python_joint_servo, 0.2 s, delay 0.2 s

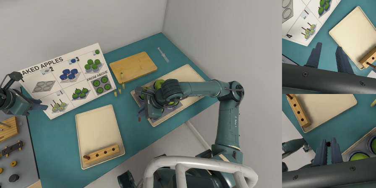R joints 102 41 -70 118 -73 80 12, 375 -44 206, 16 47 -87, 94 -34 -1, 10. L joints 120 50 -98 66 -65 95 -37, 550 331 249, 21 -31 -93, -84 -55 0, 32. Torso joints 246. Base. Camera 161 54 774, 46 -21 -86, -39 -92 2
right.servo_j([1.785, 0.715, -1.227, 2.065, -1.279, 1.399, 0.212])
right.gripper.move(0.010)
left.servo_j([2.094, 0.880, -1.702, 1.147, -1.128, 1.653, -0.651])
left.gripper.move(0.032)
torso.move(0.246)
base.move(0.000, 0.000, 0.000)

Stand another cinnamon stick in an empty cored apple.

right.servo_j([1.738, 1.013, -1.193, 2.029, -1.193, 1.483, -0.084])
right.gripper.move(0.006)
left.servo_j([2.094, 0.880, -1.703, 1.148, -1.129, 1.652, -0.651])
